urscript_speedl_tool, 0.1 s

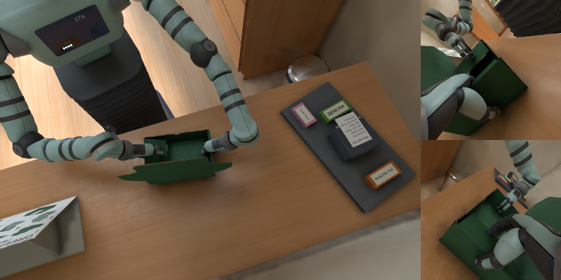R -239 916 280, 3 100 0, 99 -3 12, 46, tips 13 12 104, 18 68 105, 4 71 105. L -30 964 307, -12 99 -3, 97 12 21, 4, tips 10 -29 104, 17 -45 105, 4 -47 104. Base. Camera 983, -3 94 34, 100 3 0

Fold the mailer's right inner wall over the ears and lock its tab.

speedl(in_tool([0.002, -0.017, 0.049, -0.14, -0.02, 0.00]), a=5) # right
rq_move(123) # right
set_thumb([0.000, -0.015, 0.000]) # right
set_index([0.000, -0.012, 0.000]) # right
set_middle([0.000, -0.013, 0.000]) # right
speedl(in_tool([0.000, 0.000, 0.000, 0.00, 0.00, 0.00]), a=5) # left
rq_move(255) # left
set_thumb([0.000, 0.000, 0.000]) # left
set_index([0.000, 0.000, 0.000]) # left
set_middle([0.000, 0.000, 0.000]) # left
set_base([0.000, 0.000, 0.00])
